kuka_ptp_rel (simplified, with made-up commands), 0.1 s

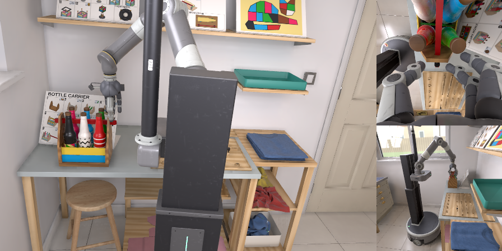R joints -24 38 31 101 -45 58 47, 449 403 259, 5 -3 -100, 99 13 5, 49, tips 0 -47 178, 30 57 178, 0 26 177, -30 57 178. Torso joints 845. Base. Camera -971 51 814, 92 -2 -38, 1 -100 9

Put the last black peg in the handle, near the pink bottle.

PTP_REL {A1 1.22, A2 -1.45, A3 0.38, A4 0.66, A5 0.66, A6 0.64, A7 -1.48}
GRIP(49.9)
